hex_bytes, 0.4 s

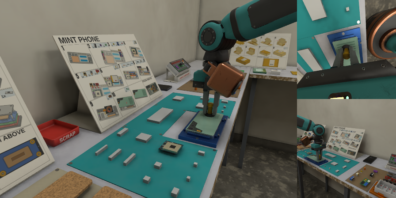R 196 236 605, 0 100 0, 88 0 -47, 18. Camera 275, 0 31 95, 100 0 0

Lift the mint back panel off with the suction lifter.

808801721800800800EA5
